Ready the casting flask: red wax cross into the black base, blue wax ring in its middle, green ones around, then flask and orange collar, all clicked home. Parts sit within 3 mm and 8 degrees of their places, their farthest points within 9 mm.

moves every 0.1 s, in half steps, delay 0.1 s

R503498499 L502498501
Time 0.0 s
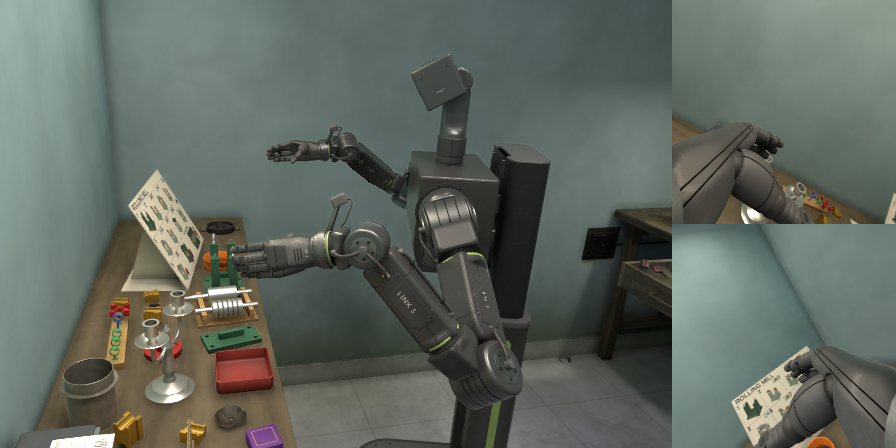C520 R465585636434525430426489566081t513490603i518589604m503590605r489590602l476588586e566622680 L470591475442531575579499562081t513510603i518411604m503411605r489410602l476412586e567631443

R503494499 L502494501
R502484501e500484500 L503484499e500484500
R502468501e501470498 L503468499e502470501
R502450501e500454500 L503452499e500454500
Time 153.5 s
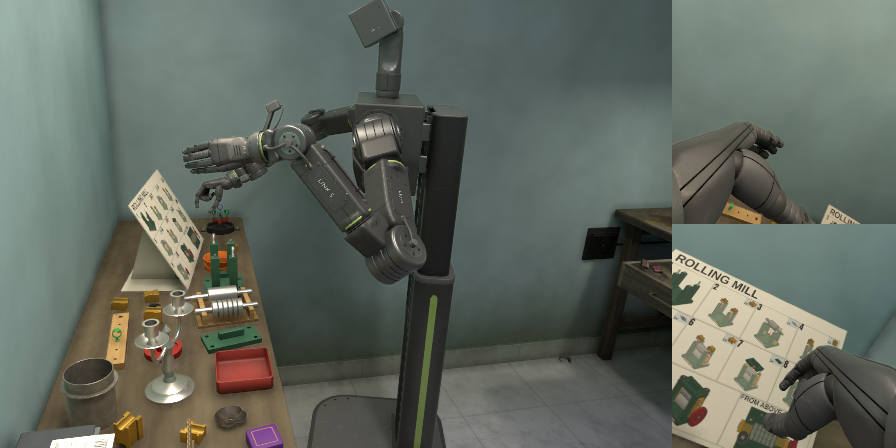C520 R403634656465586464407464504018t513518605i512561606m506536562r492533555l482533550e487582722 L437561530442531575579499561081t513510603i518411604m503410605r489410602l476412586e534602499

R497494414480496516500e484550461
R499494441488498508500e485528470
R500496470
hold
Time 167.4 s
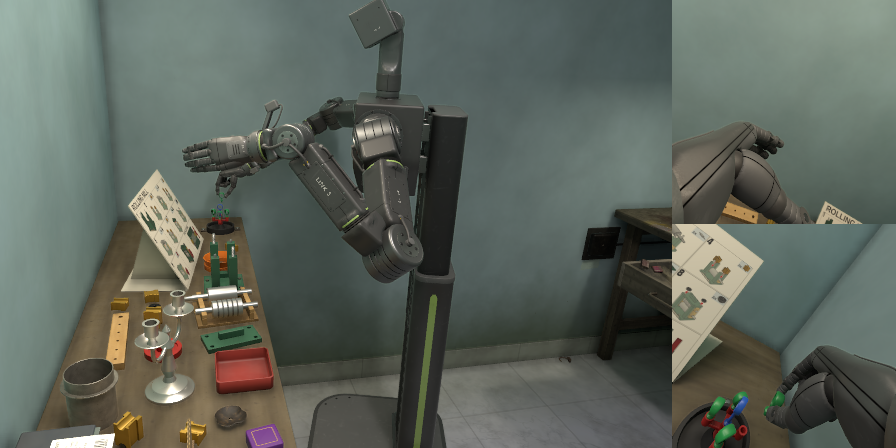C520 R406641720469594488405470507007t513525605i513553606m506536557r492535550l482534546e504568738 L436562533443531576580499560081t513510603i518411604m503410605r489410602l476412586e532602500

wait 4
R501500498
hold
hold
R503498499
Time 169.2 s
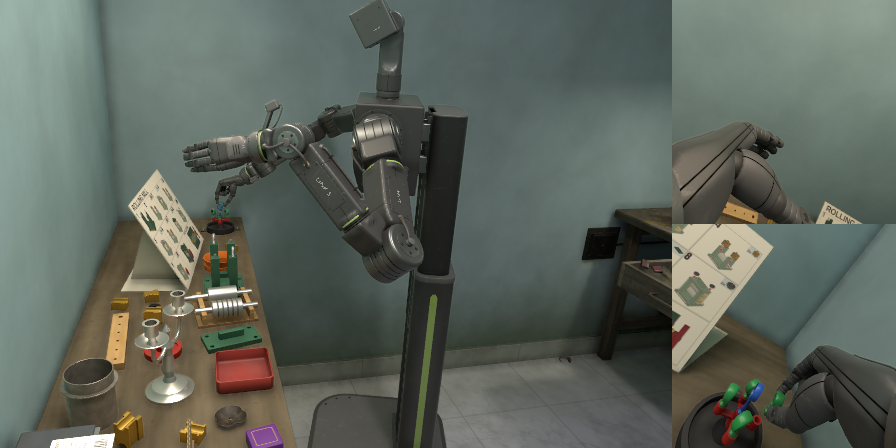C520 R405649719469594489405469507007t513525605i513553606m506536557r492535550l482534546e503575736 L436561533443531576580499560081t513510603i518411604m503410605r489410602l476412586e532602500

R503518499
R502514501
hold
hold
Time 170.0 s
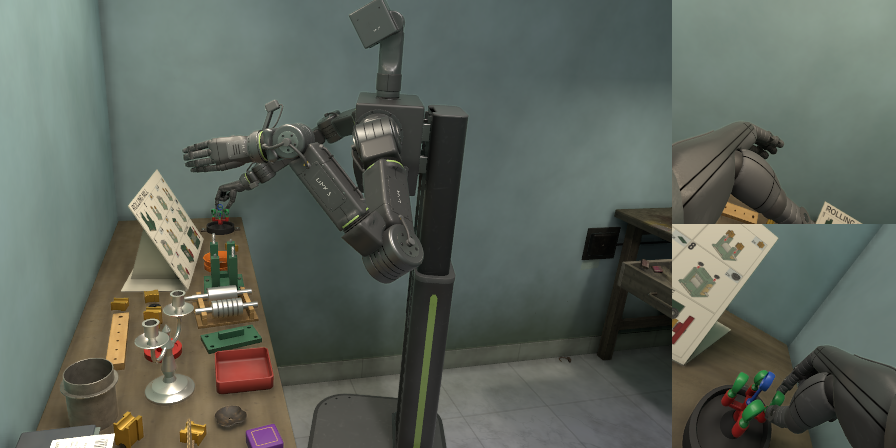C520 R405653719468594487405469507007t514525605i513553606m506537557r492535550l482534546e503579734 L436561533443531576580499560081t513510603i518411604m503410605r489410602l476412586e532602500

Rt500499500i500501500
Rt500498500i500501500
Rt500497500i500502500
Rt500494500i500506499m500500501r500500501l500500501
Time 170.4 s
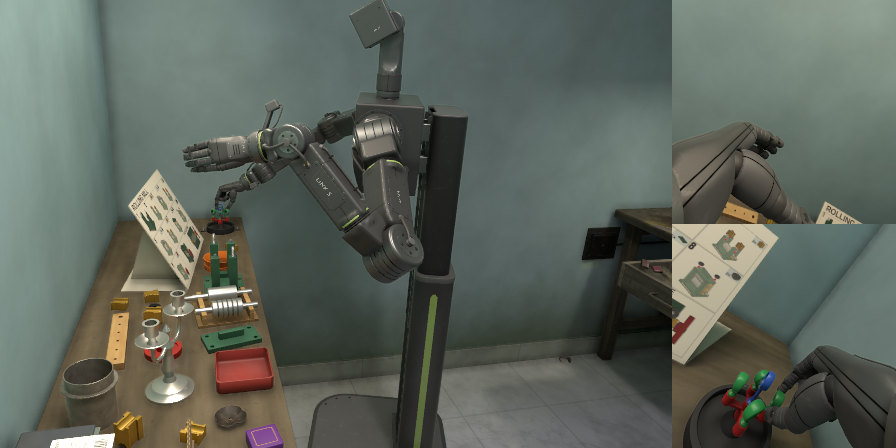C520 R405653718468594487405469507010t514524605i512556607m506537557r492535550l482534546e503579734 L436561533443531576580499560081t513510603i518411604m503410605r489410602l476412586e532602500

Ri500507499m500499503r500500502
Rt499497499i500504499r500499504l500500501
Ri500500499m500500504r500499503l500500501
Ri500499500l500500501
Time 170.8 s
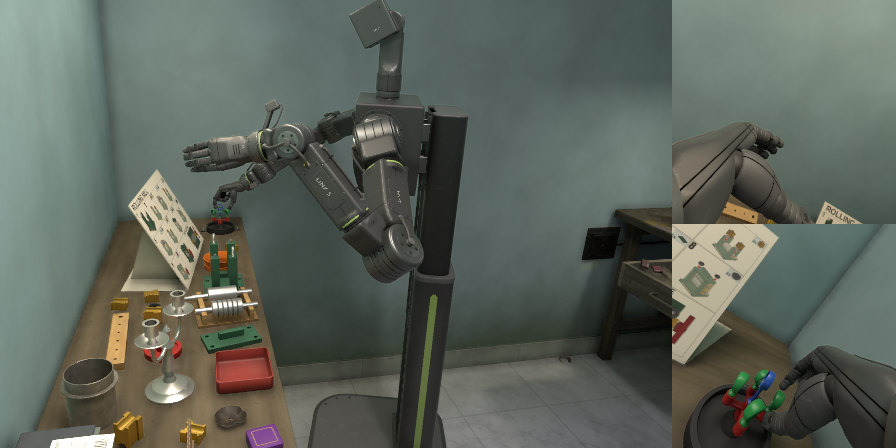C520 R405653718468594487405469507018t513518605i513561605m506536559r492534553l482534547e503579734 L436561533443531576580499560081t513510603i518411604m503410605r489410602l476412586e532602500

R501496498502500496500i500499500r500500501l501499503
R500494496503500493500
R499490493510502482500m499500501
R499486493514502471500
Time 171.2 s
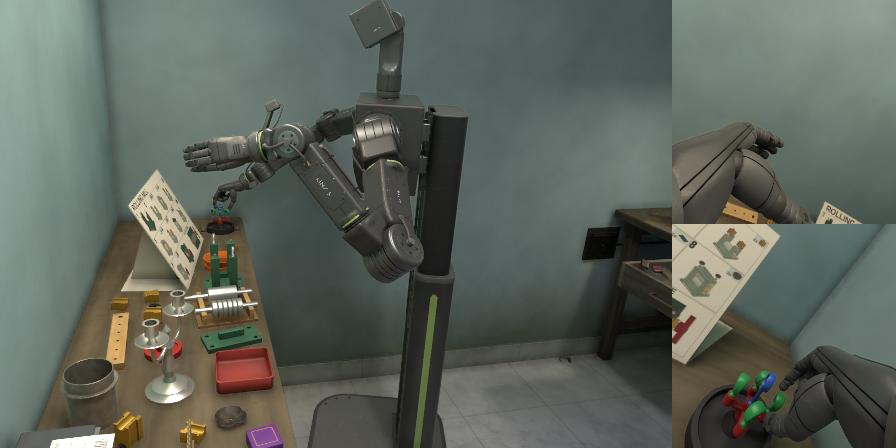C520 R405653718471595488404472507018t513518604i513560605m506537562r492534555l482533550e502577734 L437561533443531576580499560081t513510603i518411604m503410605r489410602l476412586e532602500

R497482497518504462500
R497478503520504463500e411394449
R497478507516504472500r500500501e439422459
Re467460475
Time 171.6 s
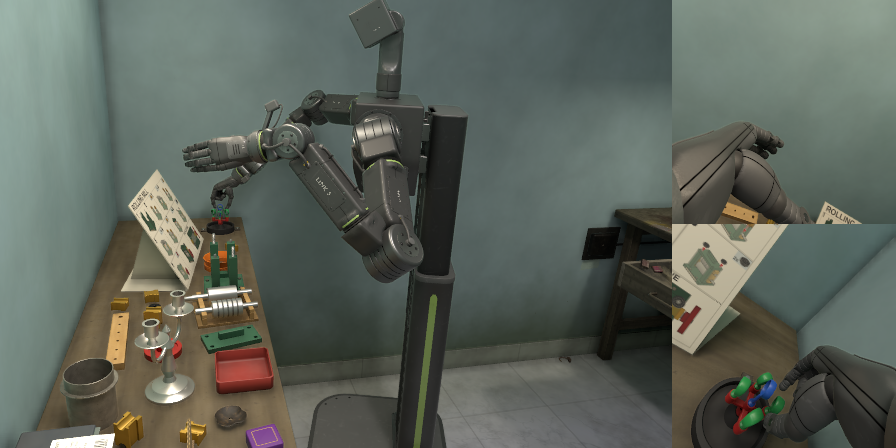C520 R405650718493600499401493507018t512518604i513560605m505537562r492534555l482533550e487559728 L436562533443531576580499560081t513510603i518411604m503410605r489410602l476412586e533602500

hold
hold
hold
Rt500502500i500497500
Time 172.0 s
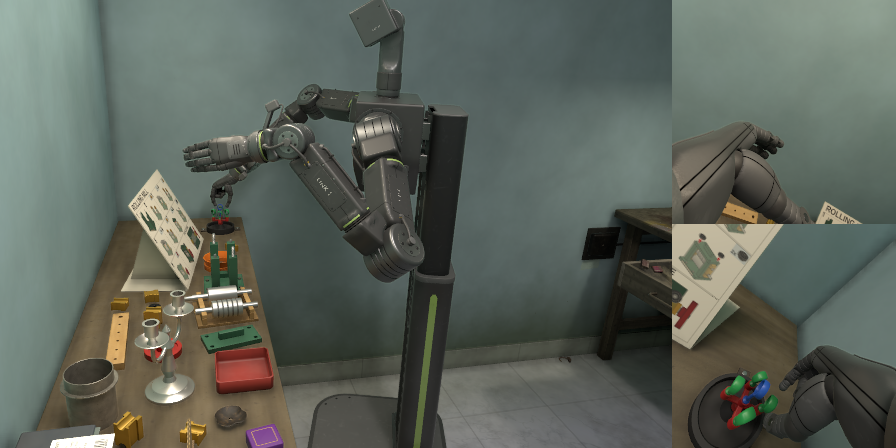C520 R405649718495600501400495508018t512518604i513560605m505537562r492534556l482533550e485557726 L437561533443531576580499560081t513510603i518411604m503410605r489410602l476412586e533602500

R503500499t500504500i500495500
Rt500504500i500495500
Rt500504500i500495500
Rt500504500i500495500
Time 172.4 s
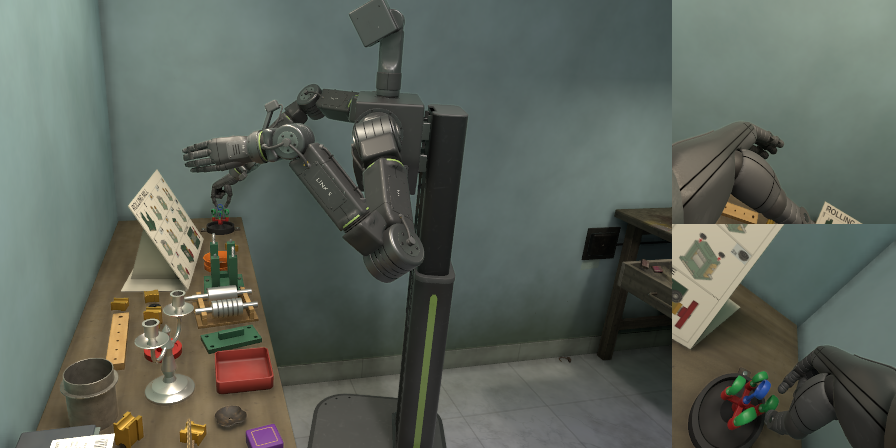C520 R405650718495600501400495508012t513522604i513556605m505537562r492534556l482533550e485557726 L436561533443531576580499560081t513510603i518411604m503410605r489410602l476412586e533602500

Rt500504500i500495500
Rt500503500i500494500
Rt500504500i501494500
Rt500504500i501494500
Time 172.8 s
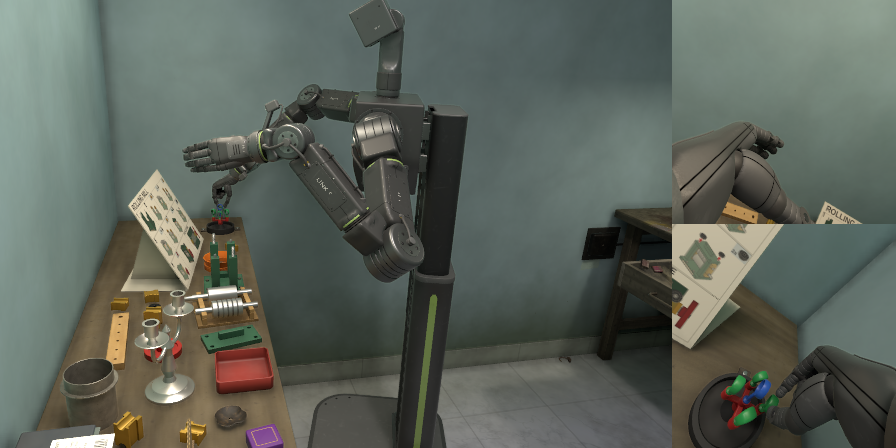C520 R405650718495600501400495508004t513526604i513549606m505537562r492534556l482533550e485557726 L436561533443531576580499560081t513510603i518411604m503410605r489410602l476412586e533602500

Rt500504500i501494499
Rt500504500
Rt500504500
R502500501t500504500i500498500
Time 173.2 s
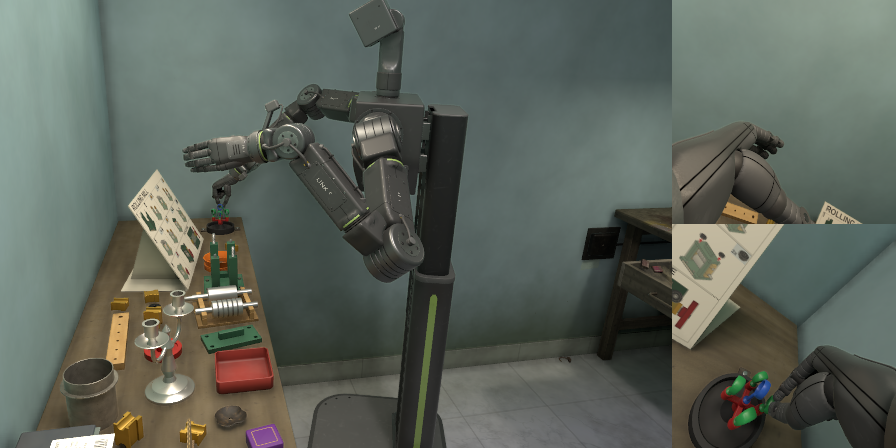C520 R405650718495600501400495508000t513531604i514544605m505537562r492534556l482533550e485557726 L436561533443531576580499560081t513510603i518411604m503410605r489410602l476412586e533602500

R503504499t500504500
R503510499t500504500
R503514499t500504499i501494498r500500499e504520502
R504518502t501508498i502490497m501500497r500500498l500500498e505528504
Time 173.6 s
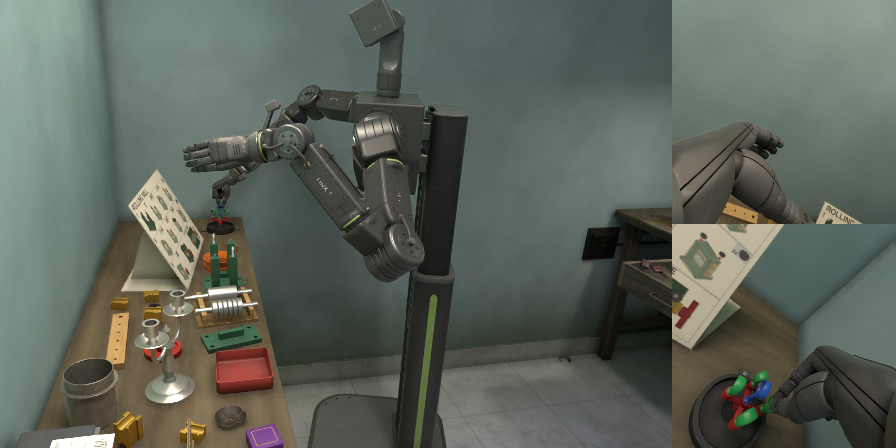C520 R405650718495600501400495508000t512534605i514544606m505537562r492534556l482533550e485558726 L437561533443531576580499560081t513510603i518411604m503410605r489410602l476412586e533602500

R503522503t501508497r500500497
R503526503l500500498
Rm500500497r500500498l500500498
R504526502r500500498
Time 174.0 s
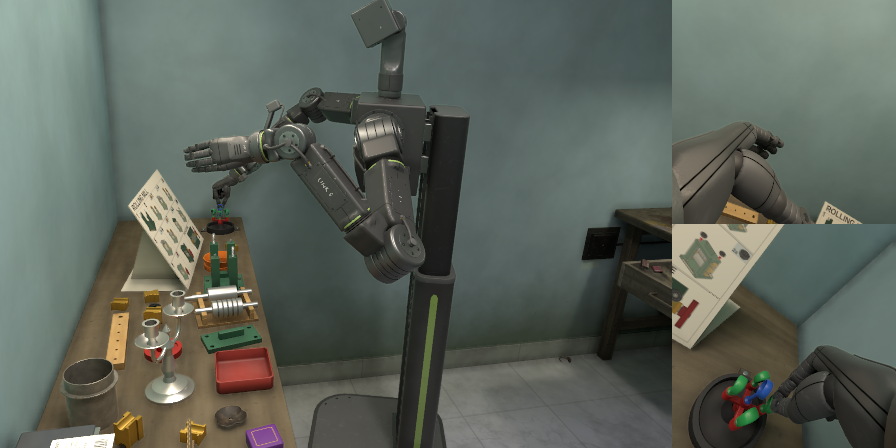C520 R405650718494600501400494508000t512535604i514544606m506537559r492533553l482533548e486560727 L437561533443531576580499560081t513510603i518411604m503410605r489410602l476412586e532602500

hold
Rm500500498r499500498l500501498
hold
R503522503t501506498i501491497m500500498
R502500501t501496501i500502500m500500501r500501501l501500501e510508508
R503472499t500475503i498524502m500500504r500500502l501499502e525498519
R508438490494500500500t501461501i498539500m500500505r500501504l501498503e539488531
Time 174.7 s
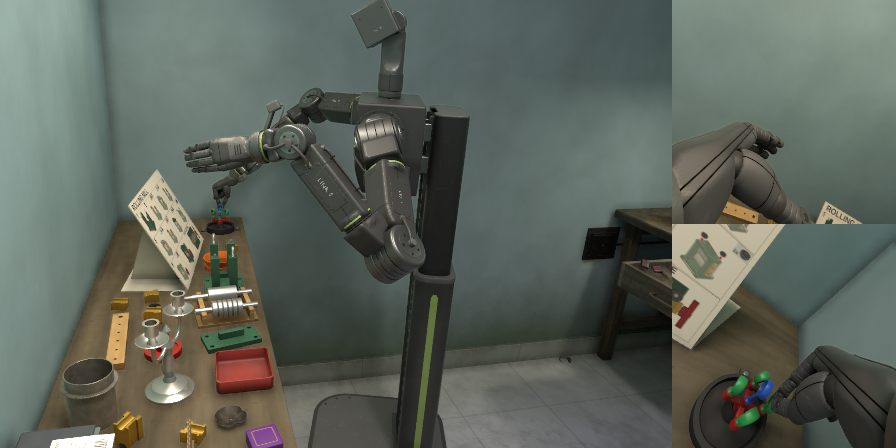C520 R405650718494600501400494508000t512534604i514544606m506537556r491534550l482534545e487561727 L437562533443531576580499560081t513510603i518411604m503410605r489410602l476412586e532602500

R518406477487500501500t501465498i499539498m500500505e555478538
R537396459476502501500i500523497r500501503l500500501e566478545
R547396444463502500500t500492498i500508498r500500502l500500501
R555406432456502501500l500500501
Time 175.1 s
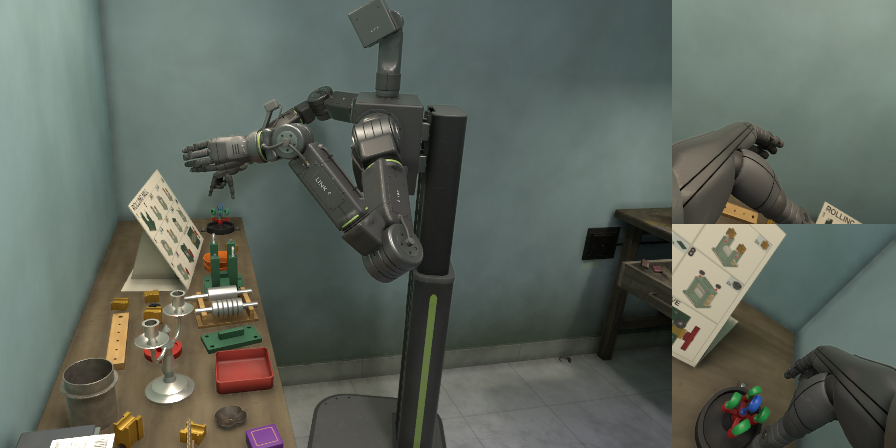C520 R408635713495600492401495509053t513495605i513584605m506537562r492534555l482532548e499557736 L437561533443531576580499560081t513510603i518411604m503410605r489410602l476412586e533602500

R555412426452502500500l500500501
R555418426454502500500
R553426431459500500500l500501501
R543442444470500500500
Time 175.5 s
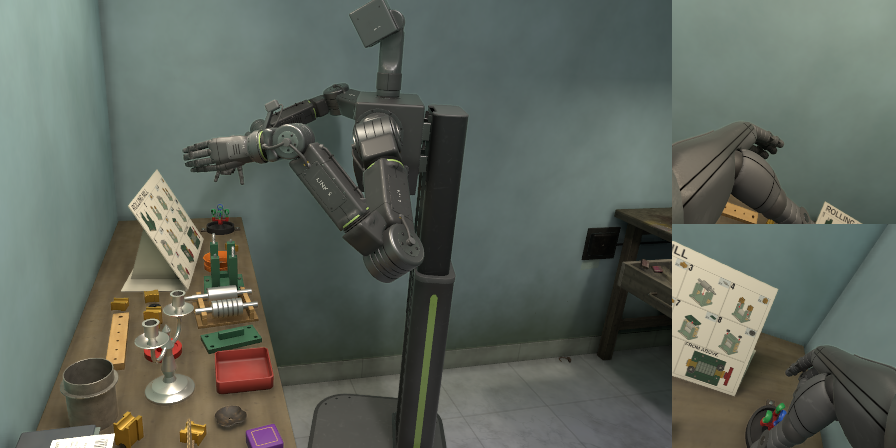C520 R416621701494595469401497512055t513493604i512585605m506537562r492534556l482532549e508555740 L436561533443531576580499560081t513510603i518411604m503410605r489410602l476412586e533602500

R530458460480500500500
R518478477
hold
R503498497
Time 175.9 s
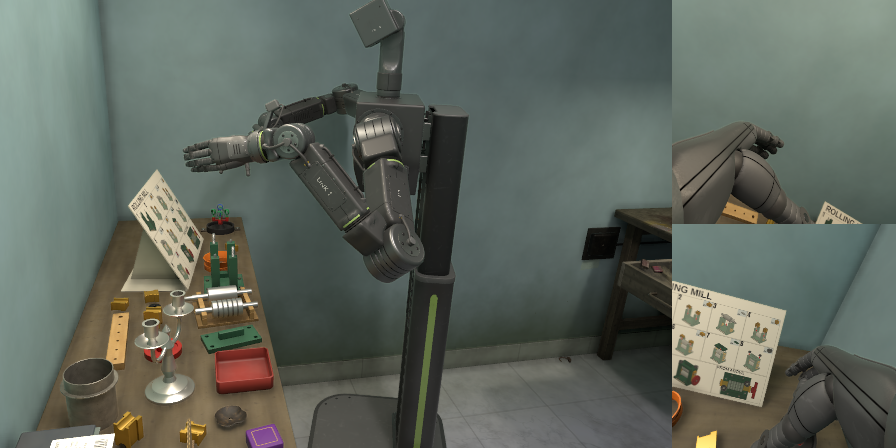C520 R422613693493589456401498512055t513493604i512585605m506537562r492534556l482533550e513555742 L437561533443531576580499560081t513510603i518411604m503410605r489410602l476412586e533602500

hold
hold
B500502504
B501508514
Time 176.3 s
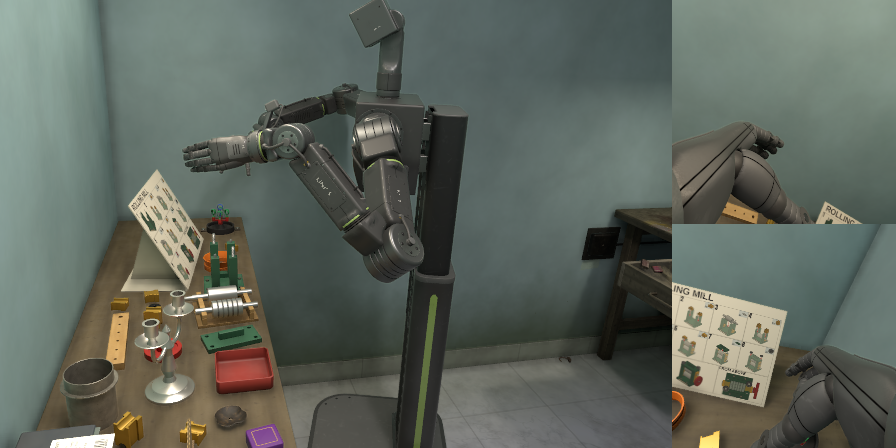C520 R422613693493589455401498512055t513493604i512585605m506537562r492534556l482533550e514555742 L437561533443531576580499560081t513510603i518411604m503410605r489410602l476412586e533602500

B502516529
B503523543
B504529556
B504535565
